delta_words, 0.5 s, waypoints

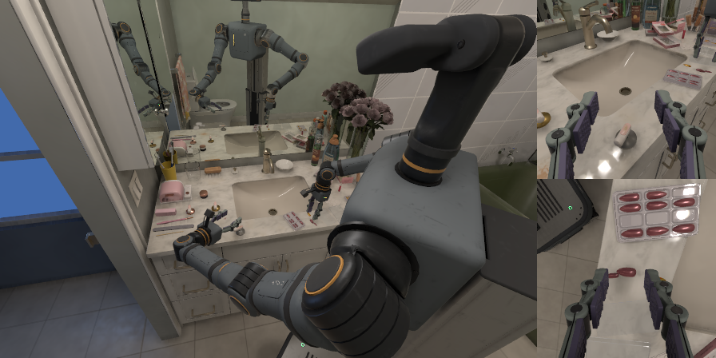R 230 801 775, -13 99 -6, -41 0 91, 39. L -123 718 657, 52 24 82, 84 0 -54, 60. Camera 865, 2 62 78, 100 -4 0

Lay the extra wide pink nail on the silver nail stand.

R down 47 near 1 cw 4 L right 0
